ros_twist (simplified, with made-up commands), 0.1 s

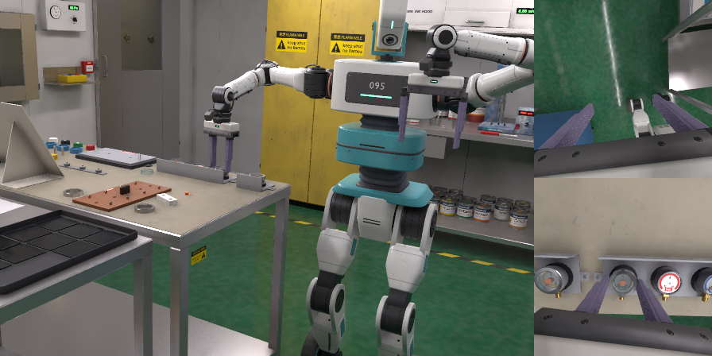R 194 -536 46, 1 0 -100, -13 -99 0, 59. L 382 219 271, 0 0 -100, 0 -100 0, 128. Base. Camera 1797 489 512, -86 -45 -25, -47 88 5

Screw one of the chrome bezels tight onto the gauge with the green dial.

right_twist: {linear: {x: 0.001, y: 0.000, z: 0.000}, angular: {x: -0.02, y: 0.04, z: -2.01}}
right_gripper: {position: 0.049}
left_twist: {linear: {x: 0.000, y: 0.000, z: 0.000}, angular: {x: 0.00, y: 0.00, z: 0.00}}
left_gripper: {position: 0.128}
cmd_vel: {linear: {x: 0.000, y: 0.000}, angular: {z: 0.00}}
